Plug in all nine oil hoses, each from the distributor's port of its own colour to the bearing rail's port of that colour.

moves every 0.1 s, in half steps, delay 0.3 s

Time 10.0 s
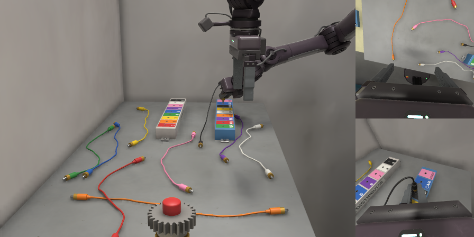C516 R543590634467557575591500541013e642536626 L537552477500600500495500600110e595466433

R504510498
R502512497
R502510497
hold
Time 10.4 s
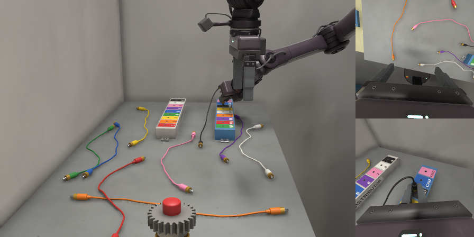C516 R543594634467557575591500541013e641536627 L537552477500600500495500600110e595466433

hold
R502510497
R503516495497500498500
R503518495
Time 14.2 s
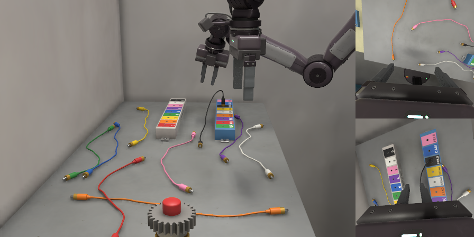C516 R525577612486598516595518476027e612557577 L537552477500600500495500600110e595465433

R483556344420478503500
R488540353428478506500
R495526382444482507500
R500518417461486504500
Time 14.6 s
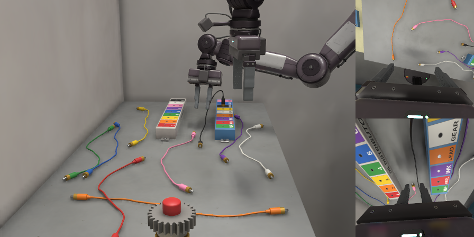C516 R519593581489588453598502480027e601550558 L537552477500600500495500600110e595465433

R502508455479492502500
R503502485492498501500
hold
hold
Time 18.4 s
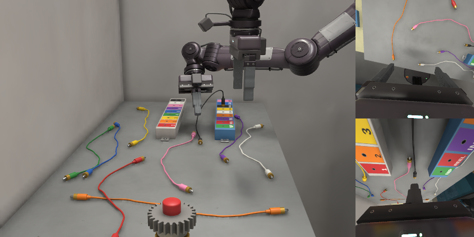C516 R515588570506582443599500511000e595542561 L537552477500600500495500600110e595465433

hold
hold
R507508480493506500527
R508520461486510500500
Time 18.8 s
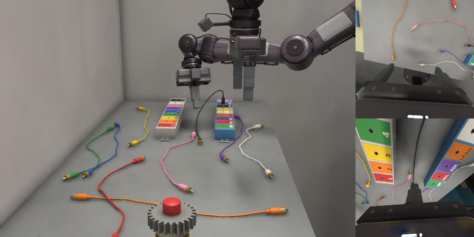C516 R515587581509589455598500520000e594540569 L537552477500600500495500600110e595465433

R507528449481514499500
R507530444478518500500
R508532447477518498500
R507532456478516497500
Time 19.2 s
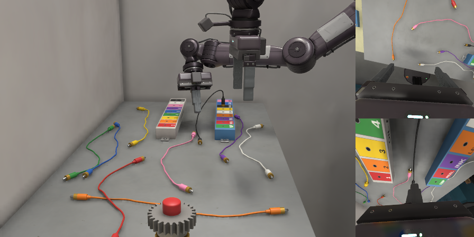C516 R516590575507585448599501515000e595542567 L537552477500600500495500600110e595465433

R505526469482512497500
R505520482488508499500
R504510491493504500500
hold
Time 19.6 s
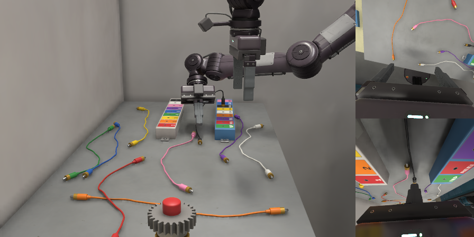C516 R517598565501574433600500501002e597545560 L537552477500600500495500600110e595465433

hold
hold
R505506482500502500500
R508514464500504500500
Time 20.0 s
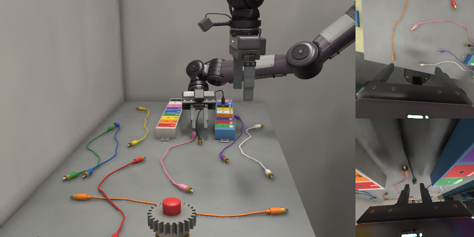C516 R517600564500572430600500499027e597545560 L537552477500600500495500600110e595465433

R508518457502504501500
R506518463
R506518475500502500500
R505516486
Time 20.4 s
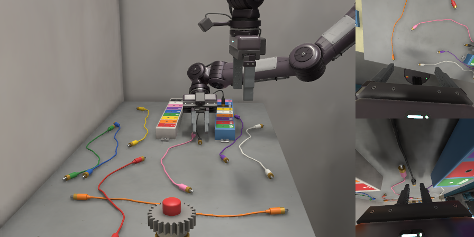C516 R518603558498572431600500497027e599547555 L537552477500600500495500600110e595465433

R502512494
R502506497
R503500500
hold
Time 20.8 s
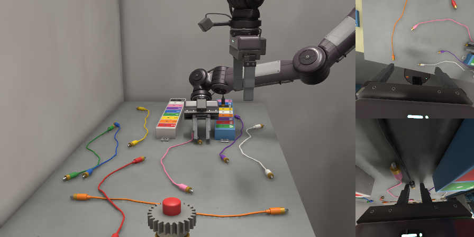C516 R518606554498572431600500496027e600548554 L537552477500600500495500600110e595465433

hold
R503500500500500500473
hold
hold
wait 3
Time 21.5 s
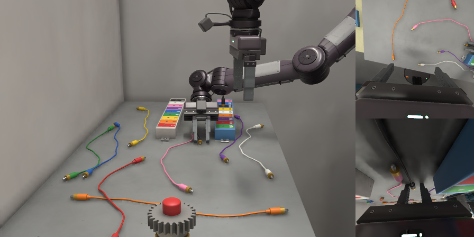C516 R518607554497572431600500496024e600548554 L537552477500600500495500600110e595465433

hold
hold
R505474511503500502500
R502446526508498506500
R501428544514496512500
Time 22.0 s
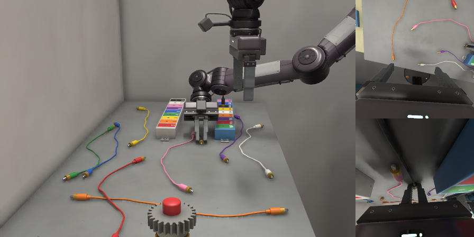C516 R518607554497572431600500496013e600548554 L537552477500600500495500600110e595465433

R500428563522496518500
R499438585531494522500
R498454601538490526500
R494472613542488527500
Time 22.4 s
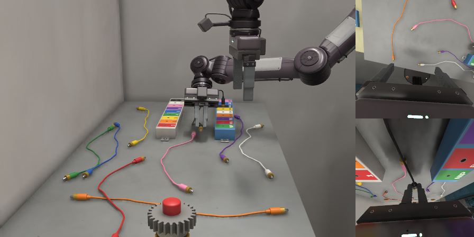C516 R517594564492579439600509499013e601548552 L537552477500600500495500600110e595465433

R495486619545488527500
R496494621546488525500
R496498621548488522500
R494498620549486520500
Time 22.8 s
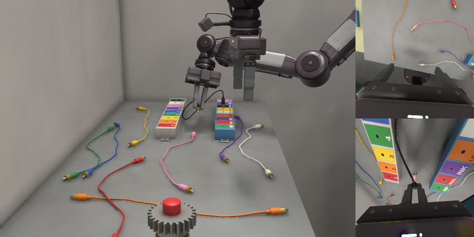C516 R516587588479591464595527513013e604552560 L537552477500600500495500600110e595465433

R497498620551486518500
R496496621550486516500
R494496620551488514500e537498594
R491498618551488511500
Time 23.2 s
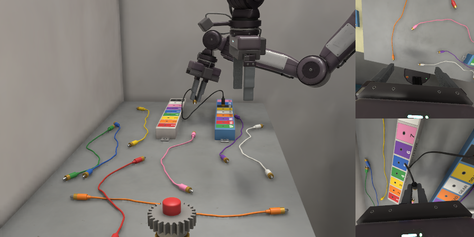C516 R514587615467594497588532534013e610556575 L537552477500600500495500600110e595465433

R486498615550488508500
R471496604551490507500
R457498589551490504500
R451500570545492502500
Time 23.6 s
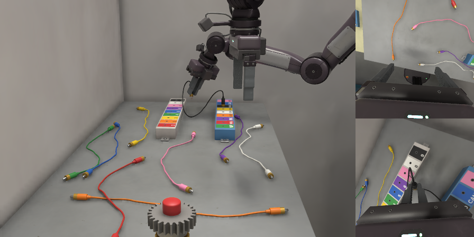C516 R512587638459588524583524551013e616556590 L537552478500600500495500600110e595465433

R453502553536496501500
R465506532523498502500
R481508516513500502500
R495508504
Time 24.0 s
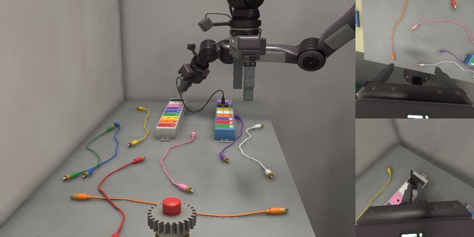C516 R502588656455574550578505562013e616546605 L537552477500600500495500600110e595465433

R502506497
R503504495500500500500
R503502495
hold
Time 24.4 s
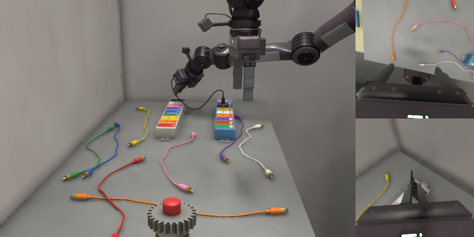C516 R498590661455569556578500563013e611542604 L537552478500600500495500600110e595465433

hold
hold
hold
hold
hold
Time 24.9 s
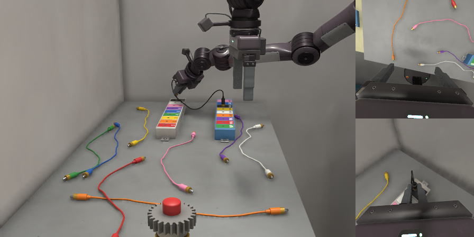C516 R498591660455569556578500563013e610542604 L537552478500600500495500600110e595465433

R505496496
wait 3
R503504500
R501512498
R502512497
R502508497
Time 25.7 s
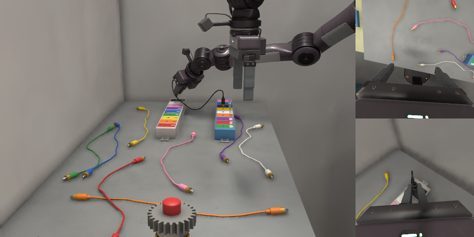C516 R498591660455569556578500563013e611542604 L537552477500600500495500600110e595465433

R504510498
R505512496
R505510496
hold
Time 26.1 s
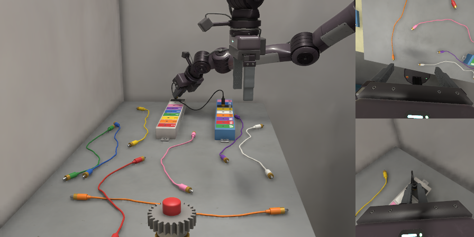C516 R498595660455569556578500562013e609541603 L537552477500600500495500600110e595465433

hold
R506512495
R506516495497500498500
R506520495
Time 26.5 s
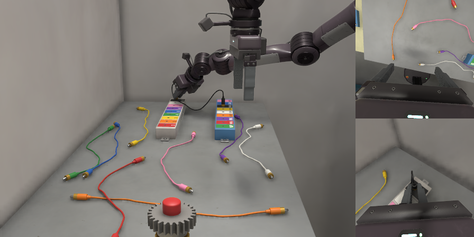C516 R498595660454569557578500563013e609541603 L537552477500600500495500600110e595465433

R506518495
hold
hold
hold
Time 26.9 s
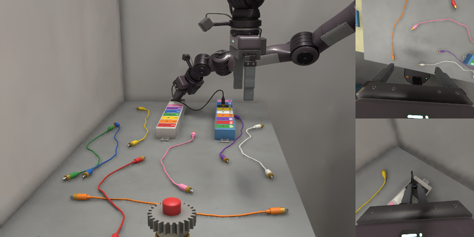C516 R498596660454569557578501562013e608541602 L537552477500600500495500600110e595465433

R505504496
R504494498500498497500
R504492498
hold
hold
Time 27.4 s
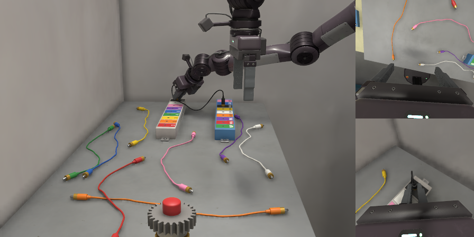C516 R498596660455569556578500563013e609541603 L536552478500600500495500600110e595466433

hold
R504494498502500501514
R504496498
hold
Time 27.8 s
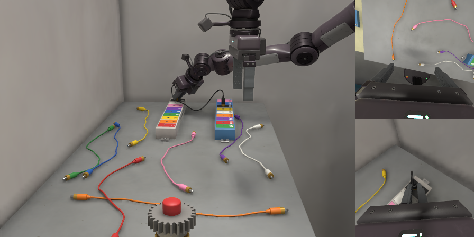C516 R498596660455570556578500563013e609541603 L537552477500600500495500600110e596465433

hold
hold
hold
hold
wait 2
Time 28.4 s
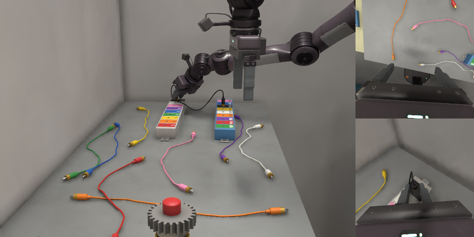C516 R498596661455569556578500563027e609541603 L537552477500600500495500600110e595465433

R515478481501498498500
R529454466502496497500
R535438456505484489500
R537434450510472482500
R537438448516456474500
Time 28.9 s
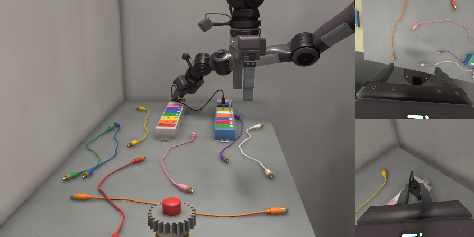C516 R499593658455569556577499564027e614545605 L536552478500600500495500600110e595465433

R535446444520444465500
R533454442524434463500e519498515
R535464439526430462500
R538474436528428463500
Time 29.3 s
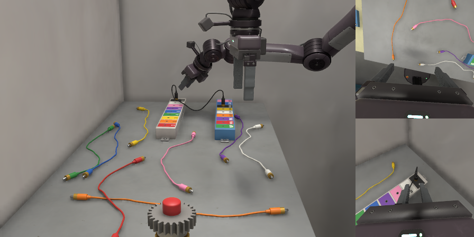C516 R507580647452572550557482580027e624548609 L537552477500600500495500600110e595465433

R538482432529426466500
R539486430528426471500
R539488430530424472500
R539488430530424475500
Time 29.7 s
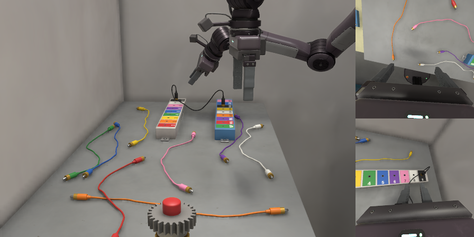C516 R513574636449576541509458590027e627548611 L537552478500600500495500600110e595465433

R541488431530424477500
R540488428531422480500e509476529
R539486427533422484500e514448554
R539486430535422485500e519424570
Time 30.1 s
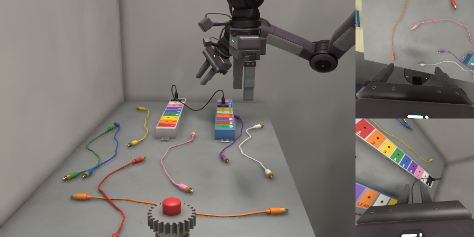C516 R522571619445579526448442563027e630549613 L537552477500600500495500600110e595465433

R542488429534422487500e518406569
R542490429531422490500e518412554
R542490429532422493500e516442533
R540488428534420497500
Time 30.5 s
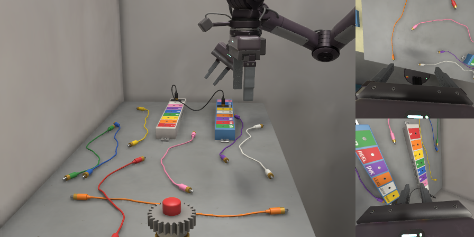C516 R530569604442580514420441507027e635534626 L537552478500600500495500600110e595465433

R539488430534420500500
R539488430533422501500
R541488431533424506500
R538488432533424509500
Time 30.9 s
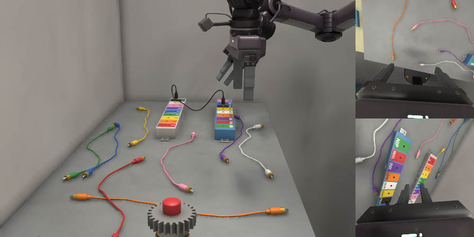C516 R539567589441581500432450447027e639523632 L537552477500600500495500600110e595466433

R537488433534424511500
R535486436534424514500
R533488442533426516500e506500502
R529488452529432518500e507502497
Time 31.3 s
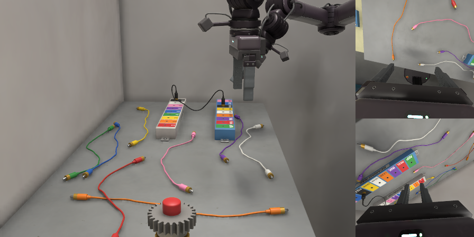C516 R547565574442580487477468408027e641519634 L537552477500600500495500600110e595466433

R523488460525444517500e506496502
R517490473518460513500
R513494482511474508500
R507496490505486503500
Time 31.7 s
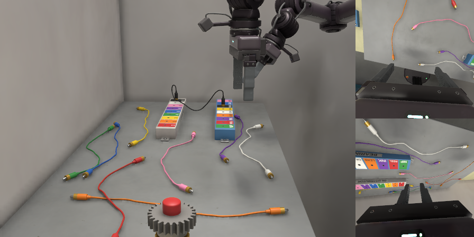C516 R553562562442578474531492405027e643517635 L537552477500600500495500600110e595466433

hold
hold
hold
hold
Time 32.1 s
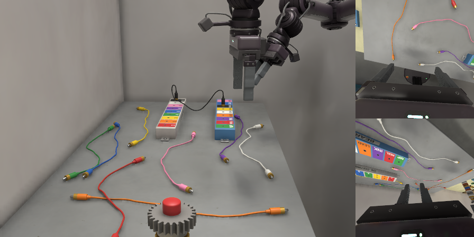C516 R555561559443577470547500412027e643516635 L537552477500600500495500600110e595466433

hold
R503500500
R502502501
hold
R503498500
hold
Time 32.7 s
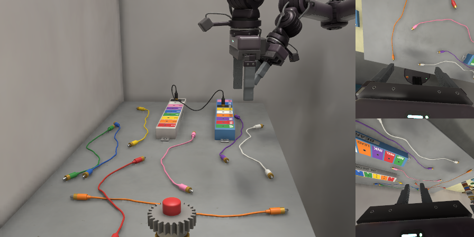C516 R554562559443577470546500411027e643516635 L537552477500600500495500600110e595466433

B500500499
B504502492
B512505479
B521509464
B529512452
B535515441
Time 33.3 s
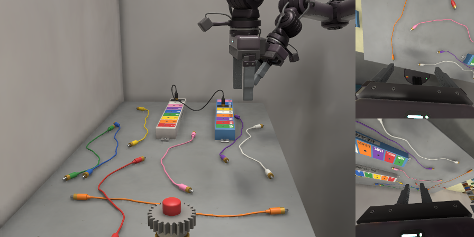C516 R555561561443577471545500411027e645516635 L536551479500600500497500600110e591466434

B539516434
B541517430
B542516429
B540516431
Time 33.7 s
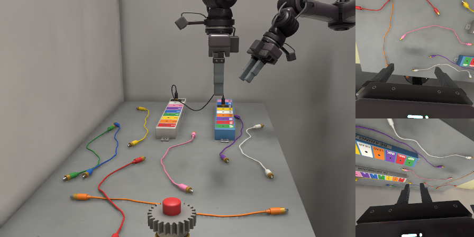C516 R550562574439577481530500405027e653516632 L519552496500600500513500599110e565466444

B537515436
B532513445
B525510457
B517507471
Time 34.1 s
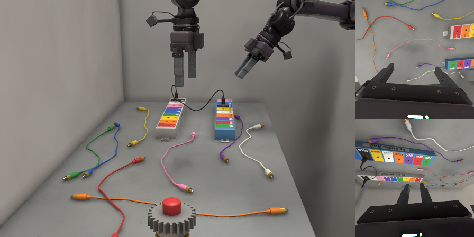C516 R549562589436577492512500401027e660515629 L504552519500600500531500595110e543466457

B508504485
hold
hold
hold
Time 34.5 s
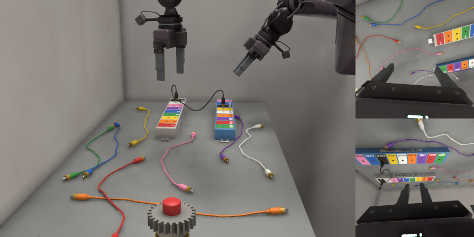C516 R550562601436577501498500400027e666515624 L495552538500600500544500590110e525465471

hold
hold
hold
hold
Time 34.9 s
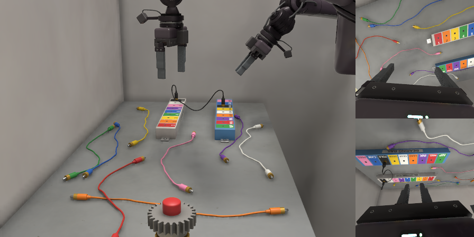C516 R551561601436577502498500400027e666516624 L496551538500600500544500590110e525466471

hold
hold
R498500499499502502510
R471508507494514508500
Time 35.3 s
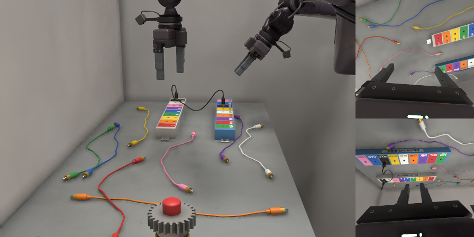C516 R550562601436577502497500400027e665516624 L495552538500600500545500590110e525466471

R441520515490528515500
R420536517485538519500
R412546514482546519500
R416554502484552513500
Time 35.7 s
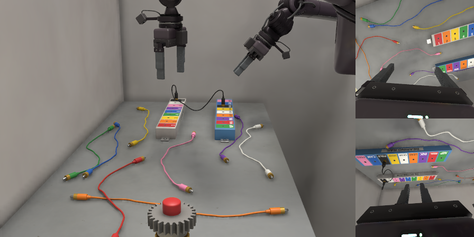C516 R546563603433574504490497401037e662524623 L495552538500600500545500590110e525466471

R422556487485552507500
R429556465489550502500
R439556448492548497500
R453554431495544489500
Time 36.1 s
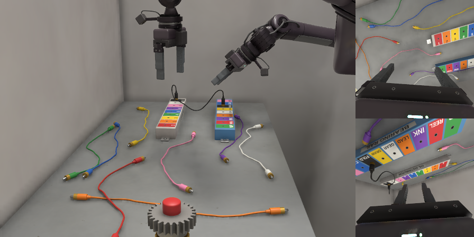C516 R527574605429568519458482411037e647545614 L495552538500600500545500590110e525466471

R465552417499540487500
R481548406505538486500
R496544402509534484500
R506538404513530485500
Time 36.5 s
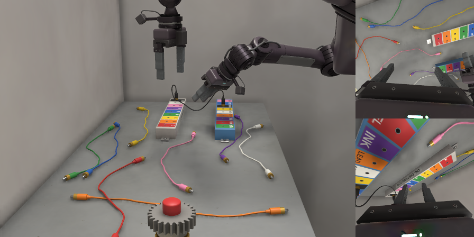C516 R516585595440572536432479429037e632553605 L495552538500600500545500590110e525466471

R514532414516526487500
R517524434514520490500
R517516455509512494500
R510508478505506496500
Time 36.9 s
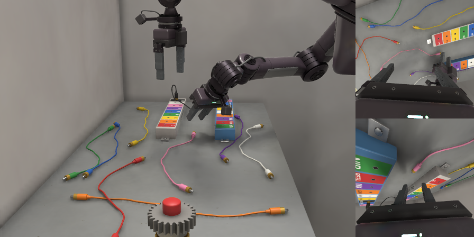C516 R513595575460575553415492449037e611554595 L495552538500600500545500590110e525466471

R506504492
hold
hold
hold
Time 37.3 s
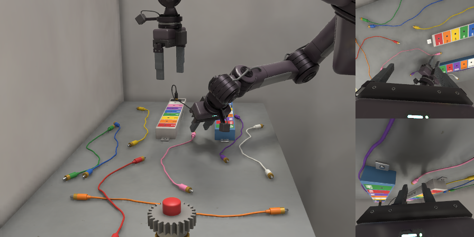C516 R516599564471572563409500458037e602554586 L495552538500600500545500590110e525465471

hold
hold
hold
R502498501
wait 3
R493506517
R484514533
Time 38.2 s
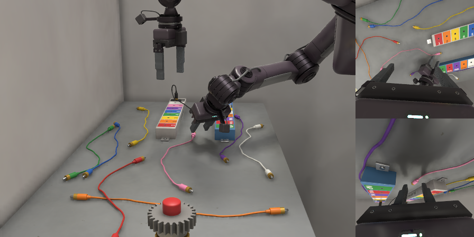C516 R516600564471572563409500458037e602554586 L495552538500600500545500590110e525466471

R482520539
R486522534
R493520524
R499516512
